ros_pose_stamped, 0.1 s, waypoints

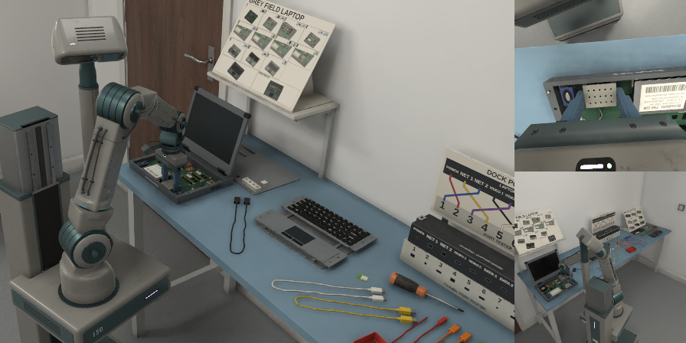R -24 413 31, 0 0 -100, -98 22 0, 52. Base. Camera 1124 -801 1013, -49 73 -48, 80 59 8
pose: {position: {x: -0.0236, y: 0.4130, z: 0.0313}, orientation: {x: 0.626, y: -0.780, z: 0.000, w: 0.003}}
gripper: {position: 0.0522}
base: {forward: 0.0000, left: 0.0000, turn_left: 0.000}

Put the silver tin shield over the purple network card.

pose: {position: {x: -0.0230, y: 0.4124, z: 0.0216}, orientation: {x: 0.625, y: -0.780, z: 0.002, w: 0.004}}
gripper: {position: 0.0427}
base: {forward: -0.0001, left: 0.0001, turn_left: 0.001}
